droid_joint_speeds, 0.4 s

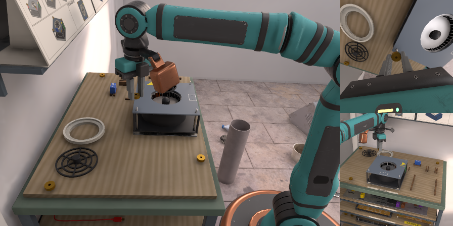R joints 8 1 90 0 89 -144, 662 -79 168, 0 0 -100, -69 -72 0, 25. Camera 528 585 560, 3 -83 -56, -99 -8 7

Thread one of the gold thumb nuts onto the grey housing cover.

[0.00, -0.01, 0.01, 0.00, -0.01, -0.01, 0.85]
